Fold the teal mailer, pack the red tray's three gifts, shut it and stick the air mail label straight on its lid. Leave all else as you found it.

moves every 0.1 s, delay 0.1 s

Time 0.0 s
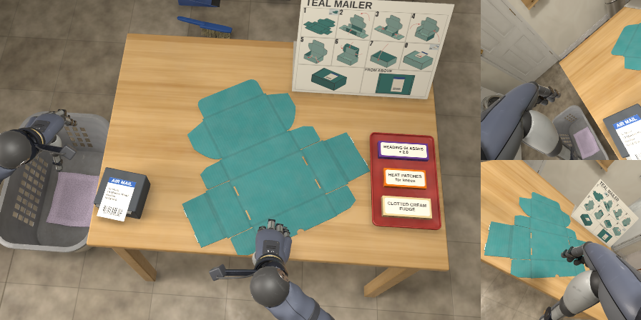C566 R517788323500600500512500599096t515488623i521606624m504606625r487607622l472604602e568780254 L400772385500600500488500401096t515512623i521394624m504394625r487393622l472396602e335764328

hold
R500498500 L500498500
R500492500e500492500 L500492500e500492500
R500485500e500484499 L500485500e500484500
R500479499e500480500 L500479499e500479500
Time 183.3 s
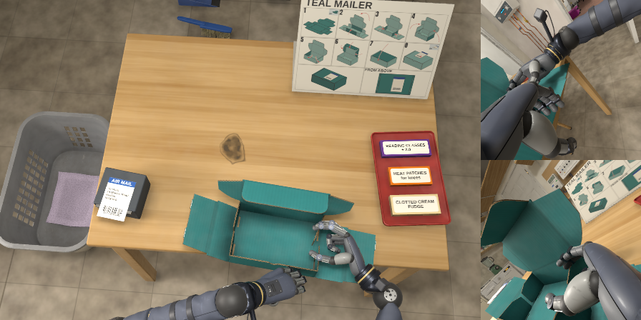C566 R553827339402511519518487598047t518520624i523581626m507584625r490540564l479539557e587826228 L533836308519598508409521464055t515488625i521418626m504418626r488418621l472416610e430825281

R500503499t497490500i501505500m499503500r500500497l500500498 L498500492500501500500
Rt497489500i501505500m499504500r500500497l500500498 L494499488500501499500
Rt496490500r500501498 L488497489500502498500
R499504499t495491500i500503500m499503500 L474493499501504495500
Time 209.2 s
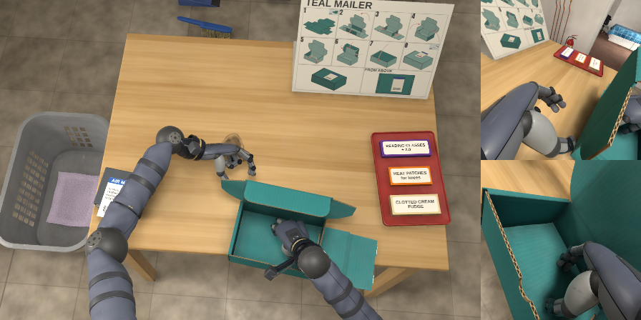C566 R533842342500600501462500592055t515511625i524581625m506582625r490540566l478539559e595824268 L505819382548563439423497436049t515486625i523421626m506421625r490459567l479461560e428785326

L500501492
L498501490501498500500
L497499491503496499500
L496500490504494499500
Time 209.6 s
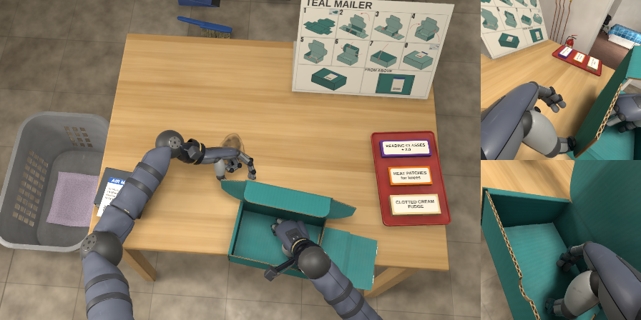C566 R533842342500600501462499592055t515511624i524581625m507582625r490540566l478539559e595824268 L504819378549563440424497435049t515485625i523421626m506421625r490459567l479461560e424786324

Rt506507500 L496500489504491499500
L497501488503489499500
L499501487502487499500
L504500486499482500500t503504500e471496480
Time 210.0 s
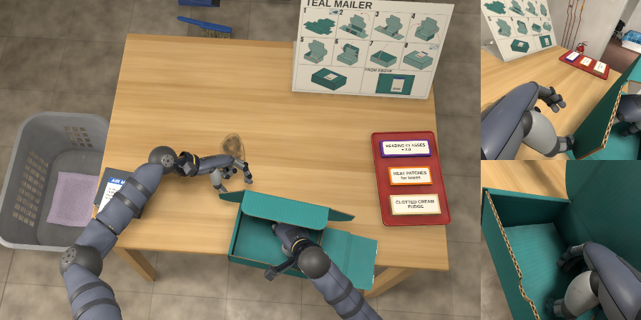C566 R533842342500600501462499592056t515511624i524581625m507582625r490540566l478539559e595824268 L503818374557566451433503426046t513482624i523421626m506421625r490459567l479461560e412788317

L509499485496478500500e473490484
Rm499502500 L514497488494479500500t506504500
Rt506508501 L518496492494481500500
L522497496496482501500t508503501
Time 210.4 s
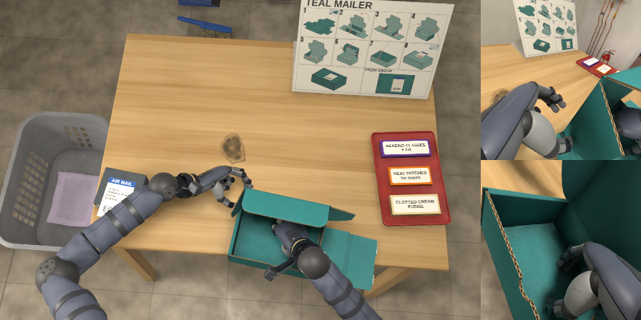C566 R533842342501600501462499592056t515511624i524581625m506582625r490540566l478539559e595824267 L505817369568565467457499410048t511485624i523421626m506421625r490459567l479461560e402785310

Rt507508501 L522499498498484500500
L515499500499490499500t507500501
hold
Rm501500500 L502501503t504497500
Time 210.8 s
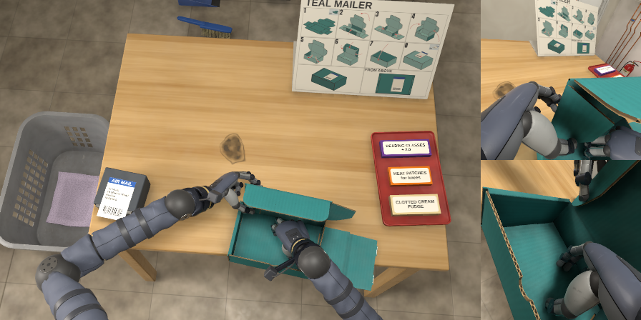C566 R533842342501600500462500592055t515512625i524581625m506583625r490540566l478539559e595824268 L513816367574564479476496403053t516489625i523421626m506421625r490459567l479461559e403785311

Lt503497500
Lt502496500
Rm500499501
Rt506508500m500499501 Lt501496500
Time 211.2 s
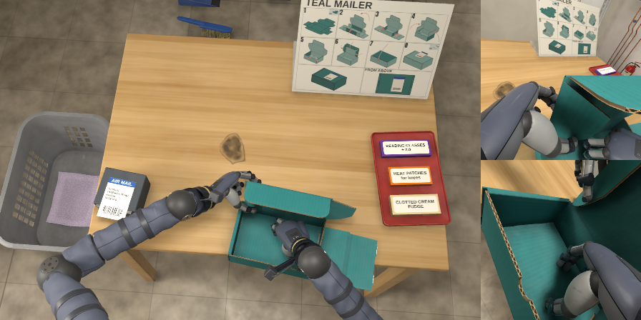C566 R533842342501600500462500592055t515512625i524581625m506583625r490540566l478539559e595824268 L513816367574564480477496403051t517487625i523421626m506421625r490459567l479461559e403786311

Lt500496500
Lt499499500i500505500m500505500
Lt498500500
L501502503t498501500i500505500
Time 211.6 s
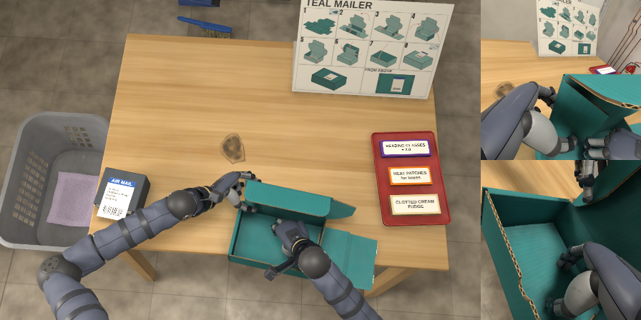C566 R533842342501600501462499592055t515511625i524581625m506583625r490540566l478539559e595824268 L513816367574564480477496403048t517485625i523422626m506422625r490459567l479461560e403786311

Rm500499500 Li500505500m500504500
Li500505500m500504500
Li500505500m500504500
Li500506500m500504500
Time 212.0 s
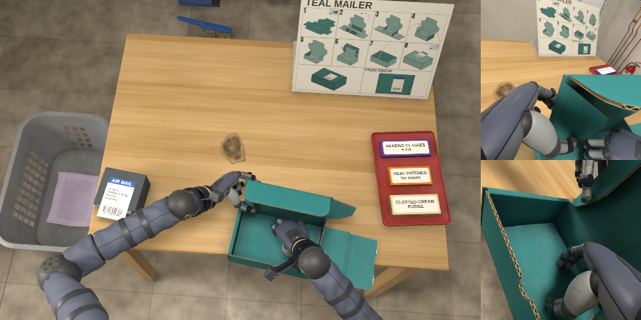C566 R533842342501600501462499592055t515512624i524581625m506583625r490540566l478539559e595824268 L513816367574564480477496403044t515488625i523429626m506428625r490459567l479461559e403786311

Rm500498500 Li500506500m500504501
Li500506500m500504501
Li500506500m500505500
Li500506500m500506500
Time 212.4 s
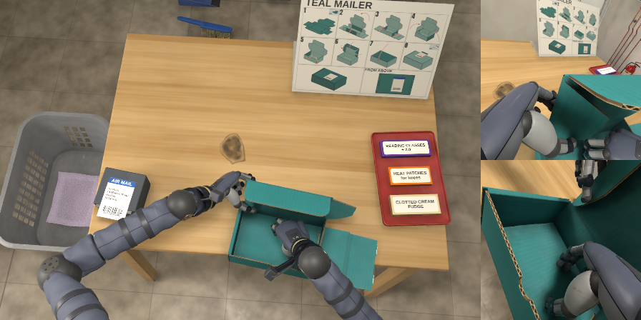C566 R533842342501600501462500592055t515511624i524581625m506583625r490540566l478539559e595824268 L513816367574564480477496403038t515488625i523436626m506433626r490459567l479461560e403786311

Rt506509500 Li500506500m500506500
Li500506500m500506500
Li500506500m500506500
Rm500497500 Li500506500m500506500
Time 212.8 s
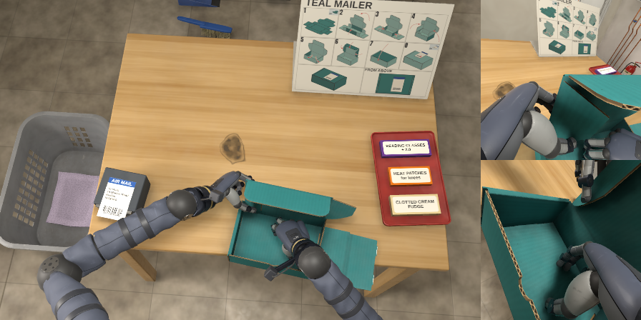C566 R533842342501600501462500592055t515511624i524581625m506583625r490540566l478539559e595824268 L513816367574564480477496403031t515488625i524443626m506440626r490459567l479461560e403786311

Lm500506500
Li500502499m500506499
Lt502475496i497510495m500508495r500500498l500500499
Lt504458488i495517491m499514490r500500497l501500497
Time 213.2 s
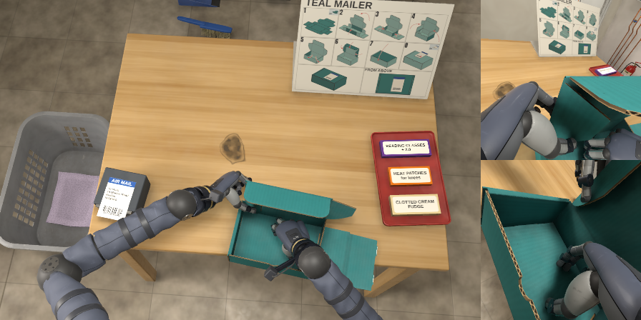C566 R533842342501600501462500592055t515511624i524581625m506582625r490540566l478539559e595824268 L513816367574564480477496403026t515489625i524447626m506447626r490459567l479461560e403786311

Rt505509500 L500501502t505449480i494523488m498518487
Lt504465485i494520489m498517489r500500497l501499497
L498500503500499500500t503470487i491519491m499517491r500500497l501499497
Lt503468486i492521489m498518490
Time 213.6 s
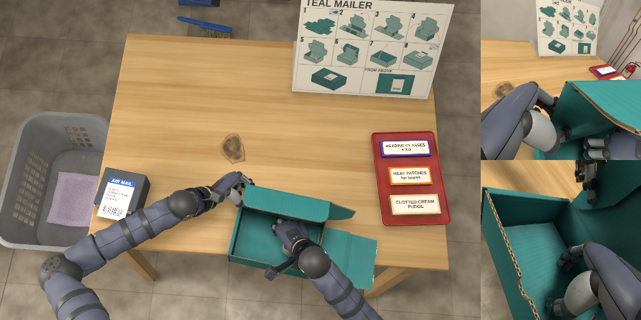C566 R533842342500600501462500592055t515512624i524581625m506581625r490540566l478539559e595824268 L514816367574564480477496403001t516469622i523453624m506452622r490460563l479461557e403786311

Rm500499500 L499501503t504465484i492522488m498518489r500500497l500500498
L499501503t505461481m497521487l500500498
L499501503t505460480r500499497l500500498
Lt504463483i493517490m497518489r500499497l500499498
